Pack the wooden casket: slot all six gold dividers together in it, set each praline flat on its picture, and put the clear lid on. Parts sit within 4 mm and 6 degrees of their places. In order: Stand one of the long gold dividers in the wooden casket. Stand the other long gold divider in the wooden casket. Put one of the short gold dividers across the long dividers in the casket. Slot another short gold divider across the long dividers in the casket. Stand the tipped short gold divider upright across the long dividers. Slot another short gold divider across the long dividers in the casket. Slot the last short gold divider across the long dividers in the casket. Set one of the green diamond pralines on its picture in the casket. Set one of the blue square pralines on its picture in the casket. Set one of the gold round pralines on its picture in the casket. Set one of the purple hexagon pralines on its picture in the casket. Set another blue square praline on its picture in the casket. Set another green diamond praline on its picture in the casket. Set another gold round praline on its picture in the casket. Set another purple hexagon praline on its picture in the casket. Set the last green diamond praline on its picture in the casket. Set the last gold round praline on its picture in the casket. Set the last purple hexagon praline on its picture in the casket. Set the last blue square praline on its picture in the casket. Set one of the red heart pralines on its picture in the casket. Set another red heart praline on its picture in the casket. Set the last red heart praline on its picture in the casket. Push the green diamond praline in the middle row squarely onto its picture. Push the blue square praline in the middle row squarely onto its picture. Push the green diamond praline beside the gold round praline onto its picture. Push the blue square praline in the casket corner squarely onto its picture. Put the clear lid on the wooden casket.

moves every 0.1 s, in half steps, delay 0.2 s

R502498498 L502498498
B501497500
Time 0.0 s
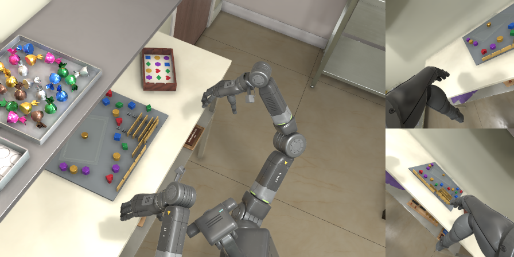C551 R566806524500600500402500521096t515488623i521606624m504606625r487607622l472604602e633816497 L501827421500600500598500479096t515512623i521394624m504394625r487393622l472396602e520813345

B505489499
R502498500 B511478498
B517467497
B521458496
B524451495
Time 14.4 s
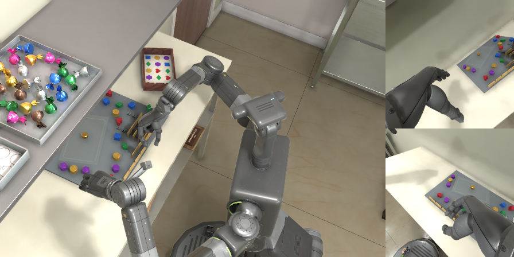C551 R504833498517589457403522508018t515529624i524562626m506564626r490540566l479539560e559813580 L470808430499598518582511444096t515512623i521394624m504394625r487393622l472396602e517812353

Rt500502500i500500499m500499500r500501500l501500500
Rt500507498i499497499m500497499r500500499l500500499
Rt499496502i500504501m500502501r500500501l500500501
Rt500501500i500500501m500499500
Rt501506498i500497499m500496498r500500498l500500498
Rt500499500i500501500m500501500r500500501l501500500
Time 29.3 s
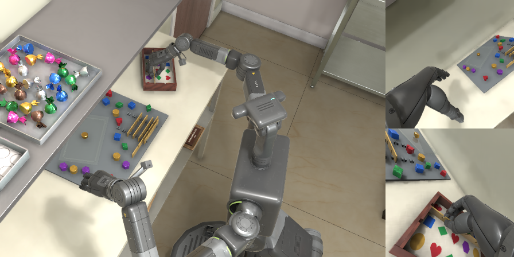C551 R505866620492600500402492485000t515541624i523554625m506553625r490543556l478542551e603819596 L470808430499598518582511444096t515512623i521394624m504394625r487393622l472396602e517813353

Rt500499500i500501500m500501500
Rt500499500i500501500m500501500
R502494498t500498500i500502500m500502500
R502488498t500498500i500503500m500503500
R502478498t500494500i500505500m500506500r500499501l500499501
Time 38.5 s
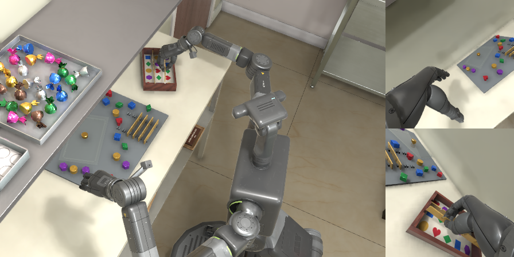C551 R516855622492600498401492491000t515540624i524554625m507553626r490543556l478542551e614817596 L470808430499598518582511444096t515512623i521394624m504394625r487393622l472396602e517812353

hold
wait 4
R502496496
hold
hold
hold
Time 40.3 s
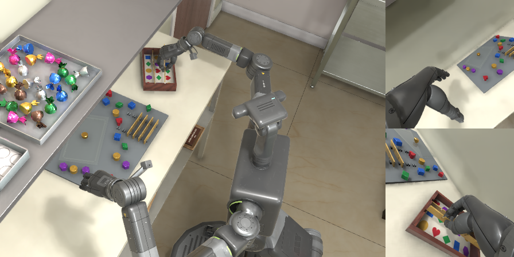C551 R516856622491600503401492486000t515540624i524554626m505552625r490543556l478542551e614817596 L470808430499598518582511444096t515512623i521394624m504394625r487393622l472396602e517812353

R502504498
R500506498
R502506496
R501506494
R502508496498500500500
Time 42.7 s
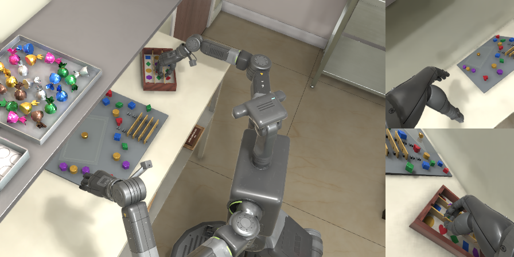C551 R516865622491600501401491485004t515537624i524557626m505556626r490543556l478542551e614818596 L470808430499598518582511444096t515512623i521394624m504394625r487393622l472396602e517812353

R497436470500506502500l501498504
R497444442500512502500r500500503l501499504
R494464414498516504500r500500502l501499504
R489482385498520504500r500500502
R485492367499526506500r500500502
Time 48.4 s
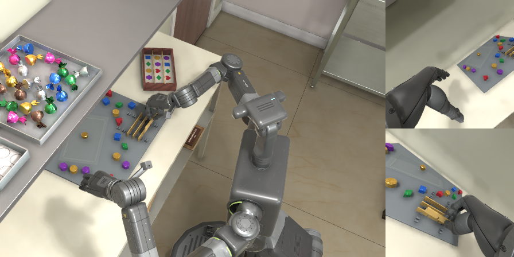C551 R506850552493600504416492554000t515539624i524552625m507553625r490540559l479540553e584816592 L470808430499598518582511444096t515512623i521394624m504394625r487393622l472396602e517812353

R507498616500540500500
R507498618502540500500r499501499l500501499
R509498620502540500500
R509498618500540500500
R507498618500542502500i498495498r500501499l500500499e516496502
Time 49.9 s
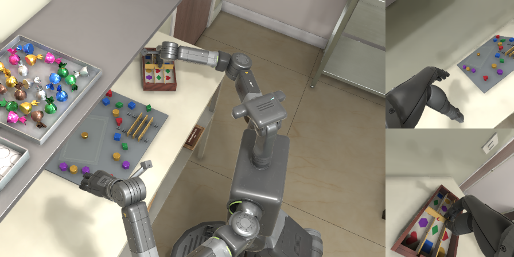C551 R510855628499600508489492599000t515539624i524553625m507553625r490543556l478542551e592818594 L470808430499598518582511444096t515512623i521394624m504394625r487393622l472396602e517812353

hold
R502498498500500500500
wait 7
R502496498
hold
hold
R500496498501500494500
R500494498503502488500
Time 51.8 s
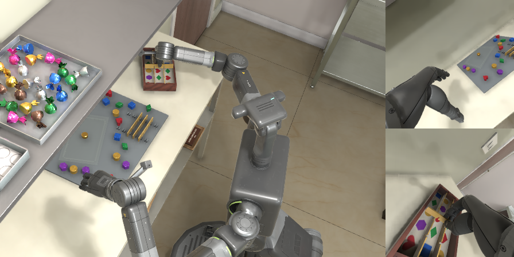C551 R509855628507599509490491599000t515539624i524553625m507553625r490543556l478542551e588817594 L470808430499598518582511444096t515512623i521394624m504394625r487393622l472396602e517813353

R498506498
R502508498499500506500
R506508499499500512500
R506504499499500512500
hold
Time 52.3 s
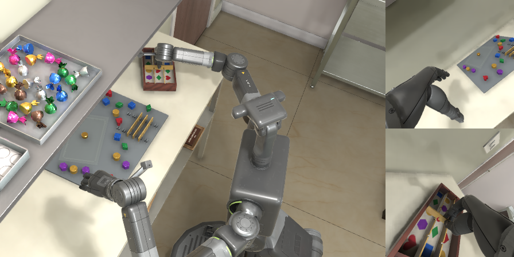C551 R509858628505600509491492599000t515539624i524553626m506552625r490543556l478542551e590818594 L470808430499598518582511444096t515512623i521394624m504394625r487393622l472396602e517812353

R502498498
hold
hold
R502502498
R502506498
R502512500
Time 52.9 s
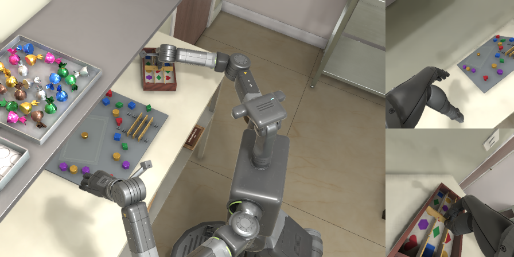C551 R510858628501600508491492599000t515539624i524553626m506552625r490543556l478542551e591818594 L470808430499598518582511444096t515512623i521394624m504394625r487393622l472396602e517813353

R502512500
R502514500
R502510498
R502508498
R502504498
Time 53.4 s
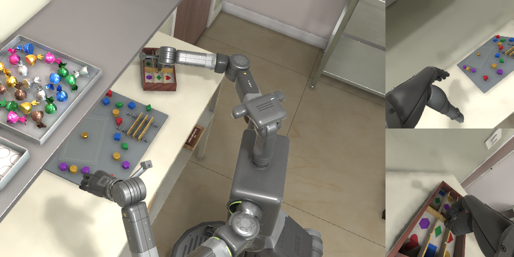C551 R510862628501600509491492599000t515539624i524553626m506552625r490543556l478542551e591819594 L470808430499598518582511444096t515512623i521394624m504394625r487393622l472396602e517812353

hold
hold
R502506498t501517493i498492496m499491495
R502512498t502520492i498490496m499490495
R502520498t502521492
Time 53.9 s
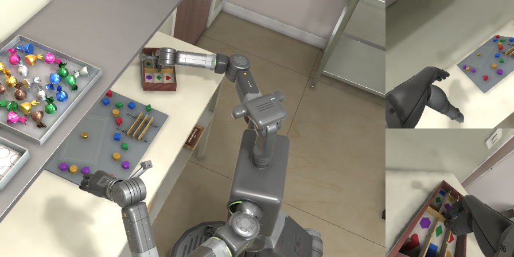C551 R510863628501600509491491599000t515540624i524553626m506552625r490543556l478542551e591820594 L470808430499598518582511444096t515512623i521394624m504394625r487393622l472396602e517812353

R502528500m499490495
R502526500i497490496
R502526500i496488495
R500526500
hold
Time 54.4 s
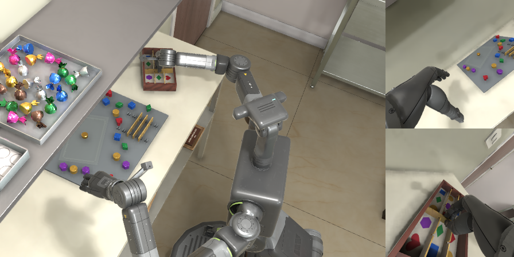C551 R510864628500600510491490599000t515541624i525553626m506552624r490543556l478542551e591820594 L470808430499598518582512444096t515512623i521394624m504394625r487393622l472396602e517813353

hold
R502510500t502515494i498491496m499493497
R502496500t501505498i499497499m500497499
R502494500t500499500i500501500m500501500
R502494500t500499500i500501500
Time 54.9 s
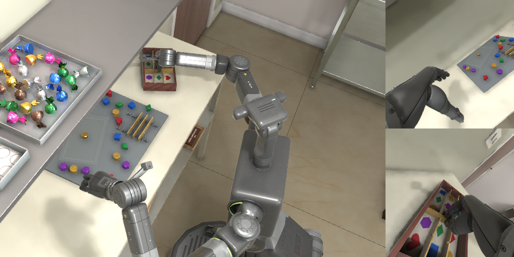C551 R510863628500600509491491599000t515540624i524553626m506552624r490543556l478542551e591820594 L470808430499598518582511444096t515512623i521394624m504394625r487393622l472396602e517813353

R502492498t500499500i500502500m500502500
R502488498t500498500i500502500m500502500
R502482498t500495500i500508500m500506500r500499501l500499501
R502476498t500494500i500506499r500500503
R506472495t500497501m500505501r500498506l501498505
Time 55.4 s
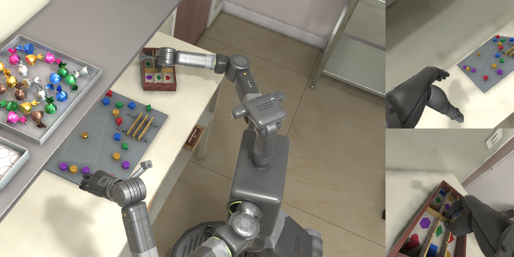C551 R510861628501600509491492599008t515535624i524559626m506557624r490543557l478541551e591820594 L470808430499598518582511444096t515512623i521394624m504394625r487393622l472396602e517812353

R511472489t500499500i500501500r500499503l501499504
R519478484500500502500r500498506l501498504
R520488480l500499505
R515496487498500502500r500499505
R507498493r500500502
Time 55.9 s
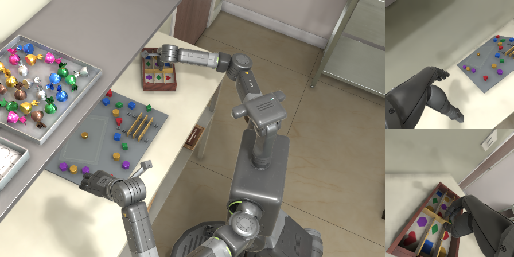C551 R513857625500600509491491599013t515533624i524561626m506560625r490540564l478538558e594818595 L470808430499598518582511444096t515512623i521394624m504394625r487393622l472396602e517812353

Rr500500501
hold
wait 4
R500500498
R500504498502500500500
R500510498
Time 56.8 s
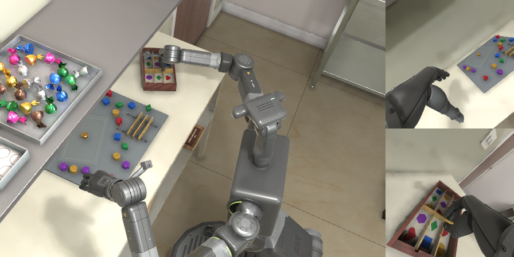C551 R513857625499600508491492599013t515533624i524561626m506560625r490540566l478539560e595819595 L470808430499598518582511444096t515512623i521394624m504394625r487393622l472396602e517812353

R502516498
R502518498
R502518500
R502522498m500502501
R502526500
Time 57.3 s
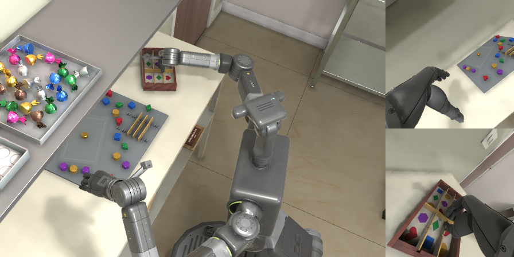C551 R513860625499600509491491599011t515533624i524561626m506558623r490540566l478539560e595819595 L470808430499598518582511444096t515512623i521394624m504394625r487393622l472396602e517812353

R502526500498500500500m500506504e500500500
R502526500m500507505e500500500
Rm501509506e500502500
Ri499500500m501510507
Rm501511508
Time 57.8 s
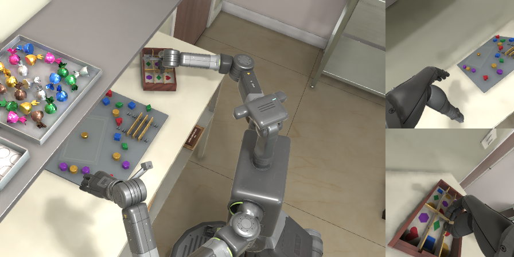C551 R513860625498599510491490599010t515533624i524561625m506556621r490540566l478539560e595819595 L470808430499598518582512444096t515512623i521394624m504394625r487393622l472396602e517812353

Rm501512508
Rm501513508
R502530502m501514508
R502536502m501515509
R502538502i501499500m501517509
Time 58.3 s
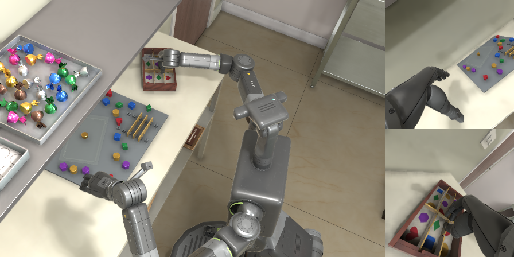C551 R513860625498599510491490599010t515533624i523561626m506556622r490540566l478539560e595819595 L470808429499598518582512444096t515512623i521394624m504394625r487393622l472396602e517812353

R502540502m501518509
Rm502520509
Rm502524510
Rm502527510
Rm502529510
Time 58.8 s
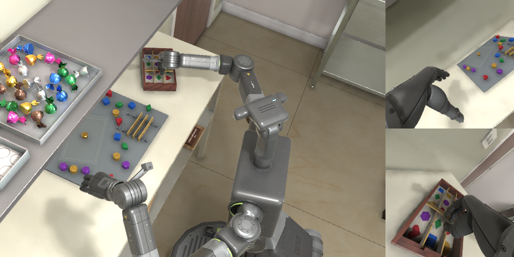C551 R513861624498599510491490599008t515533624i524561625m506551622r490540566l478539560e595820595 L471808429499598519582512445096t515512623i521394624m504394625r487393622l472396602e517812353

Rm502526507
hold
R503532508i499498499m502527506
R503536508m502528506
Ri499497499m502529506
R503536508m502529506
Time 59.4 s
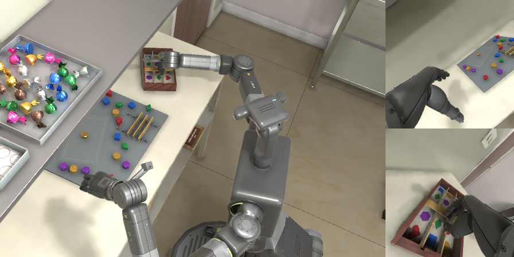C551 R513862624497599510492490599011t515533624i524562626m506557624r490540566l478539560e595820595 L471808429499598519582512444096t515512623i521394624m504394625r487393622l472396602e517812353

Rm502530507
Ri499496500
Ri499495499m502530507
hold
Ri499495499m502531507
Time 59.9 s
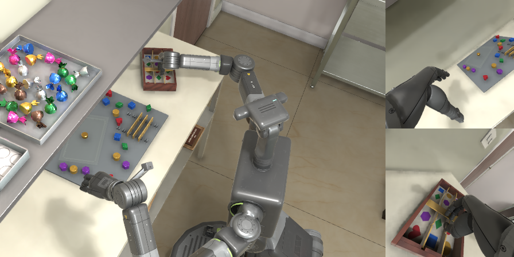C551 R512862624497599510492489599013t515533624i524563626m506559624r490540566l478539560e595820595 L471808429499598519582512444096t515512623i521394624m504394625r487393622l472396602e517812353

R505530510i499494499
R505520508
R503506508
R497490506i500496499
R486482505m502521505
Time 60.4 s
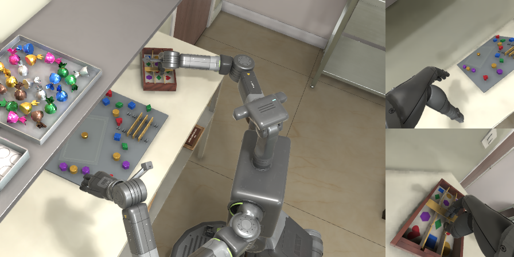C551 R512861624499600509491491599016t515533624i523558625m507571628r490540566l478539560e595820595 L470808430499598518582511444096t515512623i521394624m504394625r487393622l472396602e517812353

R474486502i501502501m501509502
R476490496i501504501m499481497
R486494495m498475495
R498496498m498478494
Ri500501500
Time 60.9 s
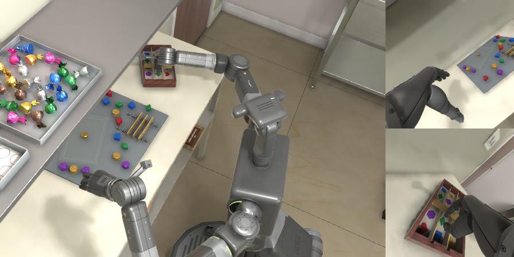C551 R508859625499600508491492599018t515533624i524560625m507572629r490540566l478539560e590819594 L470808430499598518582511444096t515512623i521394624m504394625r487393622l472396602e517812353

Rm500496498
hold
Rm500499500
hold
R502500498
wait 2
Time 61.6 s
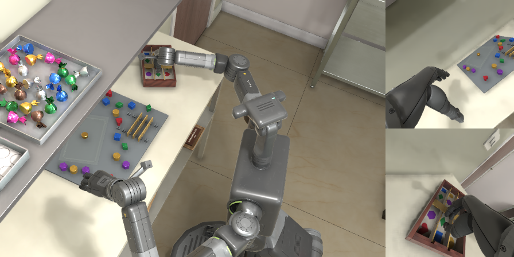C551 R508859625499600508491492599013t515533624i524561625m506561625r490540566l478539560e590819594 L470808430499598518582511444096t515512623i521394624m504394625r487393622l472396602e517812353

hold
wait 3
R498498520
R494500539
R495500535
hold
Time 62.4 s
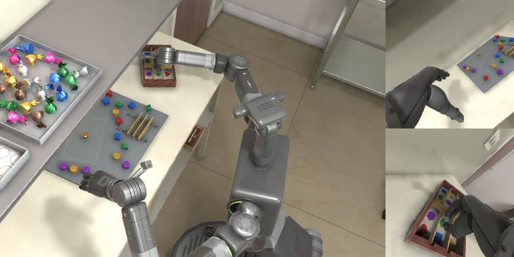C551 R507860628499600508491492599013t515533624i524561625m506561625r490540566l478539560e589819594 L470808430499598518582511444096t515512623i521394624m504394625r487393622l472396602e517812353

R502502500500500500500
R502508498
R502516498e498498500
R502518498
R502514498
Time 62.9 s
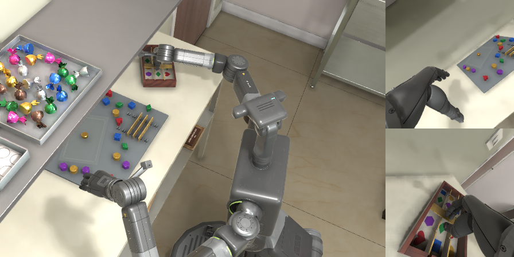C551 R507862630499600508491492599012t515533624i524561625m506560625r490540566l478539560e589820594 L470808430499598518582511444096t515512623i521394624m504394625r487393622l472396602e517812353

R502516498
hold
Rm500502502
hold
Rm500502503
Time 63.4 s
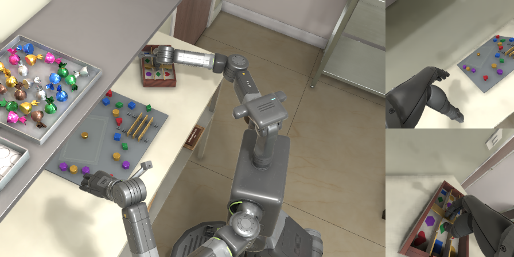C551 R507862630499600509491491599012t515533624i524560625m506560624r490540566l478539560e589819594 L470808430499598518582511444096t515512623i521394624m504394625r487393622l472396602e517812353

Ri500501501
Rm501503503
R502518498
Rm501504503
R502520498m500504504
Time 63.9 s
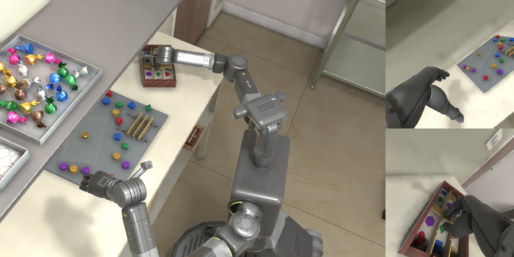C551 R507862630499600509491491599012t515533624i524561626m506559624r490540566l478539560e589819594 L470808430499598518582511444096t515512623i521394624m504394625r487393622l472396602e517812353

Ri500500499
Rm500505504
hold
Rm501505504
Rm501506504
Rm501506505
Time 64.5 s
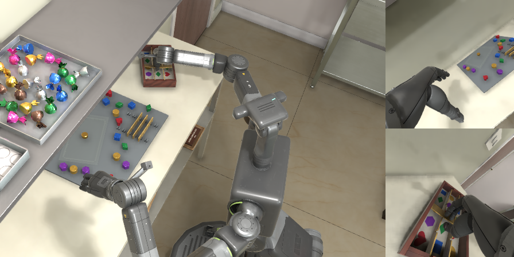C551 R507862630499600509491490599012t515533624i524561625m506560624r490540566l478539560e589820594 L470808430499598518582511444096t515512623i521394624m504394625r487393622l472396602e517812353

R502510498
R502502498
R502498500m500507504
R502494500
R502484496m500503501
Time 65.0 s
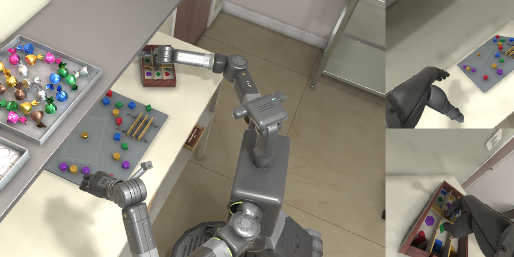C551 R507861630499600509491491599013t515533624i524561625m507562627r490540566l478539560e589819594 L470808430499598518582511444096t515512623i521394624m504394625r487393622l472396602e517812353

R501472488500496500500m500500499
R499458468502490500500m500496497
R499450444502482500500m500495497
R496462410504470502500
R493478382504460502500m500498499
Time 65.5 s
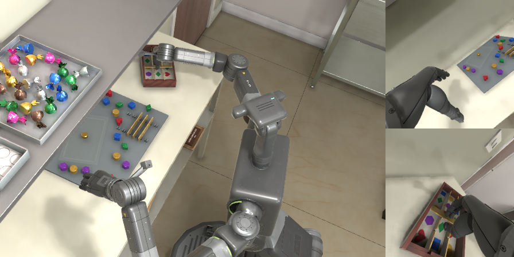C551 R506856627499600509487491599014t515533624i524561625m507564627r490540566l478539560e590818594 L470808430499598518582511444096t515512623i521394624m504394625r487393622l472396602e517812353

R491494366504454502500e514496503
R491498360504454502500e508496501
R491500358504452502500e500498500
R491498358504452502500e490500499
R491500356502450502500
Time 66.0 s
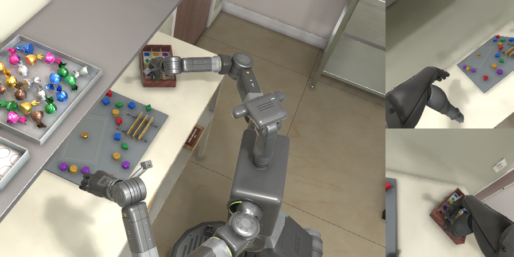C551 R504852597494599512454487588013t515533624i524561625m507561626r490540566l478539560e594817595 L470808430499598518582511444096t515512623i521394624m504394625r487393622l472396602e517812353

R491498358502452504500
R491502356502452504500
R493504362502454504500
R492516374502456504500e457506488
R494528394500462504500e460508486
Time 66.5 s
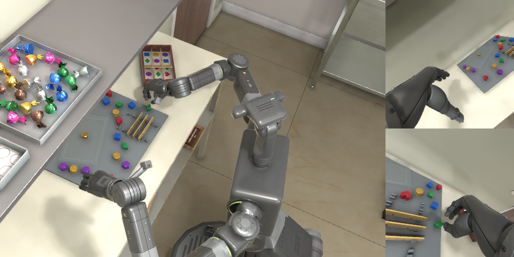C551 R501853562487598512423482562013t515533624i524561625m507561626r490540566l478539560e586818593 L470808430499598518582511444096t515512623i521394624m504394625r487393622l472396602e517812353

R497530424500474502500
R499524452500484502500
R500512478500492502500
R501504492
hold
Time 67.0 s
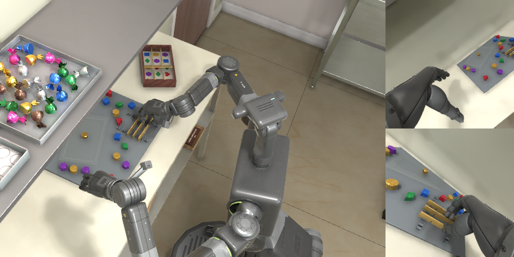C551 R500858542482598509411479541013t515533624i524561625m507561626r490540566l478539560e579821591 L470808430499598518582511444096t515512623i521394624m504394625r487393622l472396602e517812353

hold
hold
hold
R502498504
hold
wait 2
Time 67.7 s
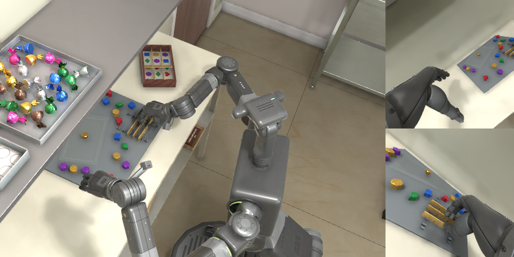C551 R500859542481598509411479540013t515533624i524561625m507561626r490540566l478539560e579821591 L470808430499598518582511444096t515512623i521394624m504394625r487393622l472396602e517812353

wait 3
R502508500
R504520498498500500500
R504528498
R504528500
R502522500
R502514500
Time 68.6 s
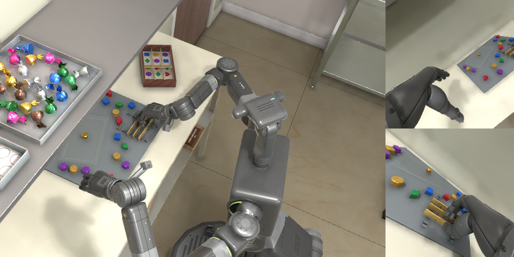C551 R500863541482598508411480541013t515533624i524561625m507561626r490540566l478539560e580823591 L470808430499598518582511444096t515512623i521394624m504394625r487393622l472396602e517812353

hold
hold
hold
R498498500497500492500t500501501i500498501m500497500
R496498502495500486500t500503501i500496501m500494500
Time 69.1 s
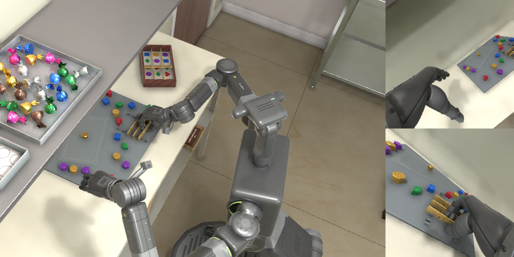C551 R500866541482598508411480541013t515533624i524561625m507561626r490540566l478539560e580824591 L470808430499598518582511444096t515512623i521394624m504394625r487393622l472396602e517812353

R494496503493500485500t500504500i500495500
R496498502493500485500t500506500i500493500m500494500
Rt500506500i500493500m500494500
Rt500505500i500494500
Rt500503498i499497498m500499499
